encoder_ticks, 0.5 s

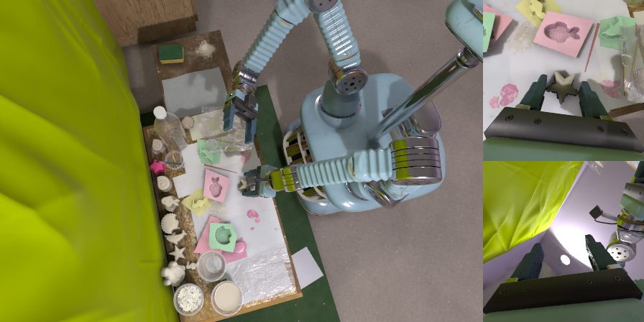R joints 6 17 4 127 100 75 164, 486 -42 238, 33 91 24, -62 40 -67, 76. L joints -62 23 -48 133 20 2 155, 484 74 31, 54 -20 -82, -35 -94 1, 58. Torso joints 94. Camera 562 266 1118, -7 -25 -97, -97 25 0
2120,2245,2097,3490,3190,2898,3920,76,1339,2310,1503,3560,2278,2072,3815,58,94

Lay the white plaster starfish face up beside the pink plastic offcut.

2120,2246,2097,3490,3190,2898,3919,76,1377,2316,1542,3564,2282,2054,3809,52,94
